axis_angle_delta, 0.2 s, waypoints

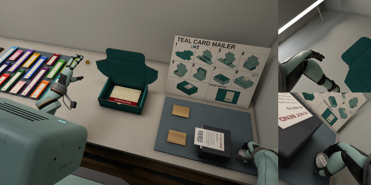R 406 -540 862, -7 1 -100, 98 -17 -7, 44, tips 13 12 105, 18 69 105, 3 69 105. L 525 201 1077, 92 -19 -34, -33 7 -94, 81, tips 13 10 103, 18 -89 104, 4 -89 105. Base. Camera 52 -203 1617, 59 18 -79, 26 -96 -2

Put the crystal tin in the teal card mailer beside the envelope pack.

right position: 0.0 0.0 0.0; rotation: -0.01 0.78 0.63 0.2; gripper: 3.0; thumb: 0.0 0.8 -0.1; index: 0.0 -0.5 0.0; middle: 0.0 -0.4 -0.1
left position: 0.0 0.0 0.0; thumb: 0.0 -0.1 0.1; middle: 0.0 0.0 0.0
base: 0.0 0.0 0.0
